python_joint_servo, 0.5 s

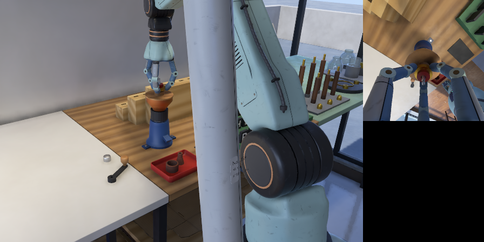R joints 14 23 79 3 69 155, 515 -131 205, -1 0 -100, -99 -17 1, 31, tips 0 -24 146, 21 11 147, -21 12 146. Torso joints 190. Base. Camera -306 468 552, 69 -59 -42, -64 -77 3
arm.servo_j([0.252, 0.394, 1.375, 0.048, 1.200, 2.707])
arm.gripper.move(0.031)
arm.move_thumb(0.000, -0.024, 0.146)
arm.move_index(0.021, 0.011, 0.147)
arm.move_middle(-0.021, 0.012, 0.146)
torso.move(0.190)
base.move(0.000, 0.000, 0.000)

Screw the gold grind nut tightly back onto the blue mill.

arm.servo_j([0.253, 0.393, 1.374, 0.049, 1.202, 2.918])
arm.gripper.move(0.017)
arm.move_thumb(0.000, -0.017, 0.143)
arm.move_index(0.010, 0.007, 0.143)
arm.move_middle(-0.012, 0.005, 0.142)
